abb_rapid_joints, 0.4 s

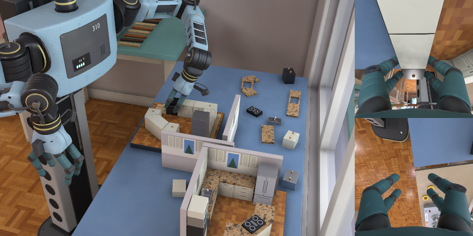R joints 84 96 -72 133 99 -98 28, 327 -350 227, 0 0 -100, 99 16 0, 56, tips 19 -36 131, 19 36 131, -19 36 131, -19 -36 131. L joints 60 75 -84 127 -87 86 -24, 265 246 64, -41 -11 -91, 27 -96 0, 44, tips 19 30 131, 19 -31 131, -19 -30 131, -19 30 131. Torso joints 704. Base. Camera 950 -786 894, -44 68 -59, 84 54 0
T_ROB_R: MoveAbsJ [84.1,95.9,-72.4,132.7,98.5,-98.0,28.1], vmax, fine, tool0;
T_ROB_R: g_MoveTo 55.5;
T_ROB_R: Set_thumb [18.6,-36.1,130.9];
T_ROB_R: Set_index [18.6,35.7,131.2];
T_ROB_R: Set_middle [-18.6,36.3,130.9];
T_ROB_R: Set_ring [-18.6,-36.4,130.9];
T_ROB_L: MoveAbsJ [60.2,74.5,-84.2,126.6,-87.2,86.2,-24.1], vmax, fine, tool0;
T_ROB_L: g_MoveTo 44.1;
T_ROB_L: Set_thumb [18.7,29.6,130.6];
T_ROB_L: Set_index [18.6,-30.6,130.9];
T_ROB_L: Set_middle [-18.6,-30.2,130.9];
T_ROB_L: Set_ring [-18.6,29.6,130.5];
Set_torso [703.5];
Set_base [0.0,0.0,0.0];

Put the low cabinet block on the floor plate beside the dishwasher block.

T_ROB_R: MoveAbsJ [84.1,95.9,-72.4,132.8,98.5,-98.0,28.1], vmax, fine, tool0;
T_ROB_R: g_MoveTo 56.1;
T_ROB_R: Set_thumb [18.6,-36.4,131.1];
T_ROB_R: Set_index [18.6,36.0,131.2];
T_ROB_R: Set_middle [-18.6,36.2,130.9];
T_ROB_R: Set_ring [-18.6,-36.9,130.8];
T_ROB_L: MoveAbsJ [64.1,77.1,-80.0,130.3,-81.3,91.4,-22.1], vmax, fine, tool0;
T_ROB_L: g_MoveTo 50.6;
T_ROB_L: Set_thumb [18.7,34.1,130.6];
T_ROB_L: Set_index [18.6,-34.0,130.9];
T_ROB_L: Set_middle [-18.6,-33.2,130.9];
T_ROB_L: Set_ring [-18.6,33.7,130.5];
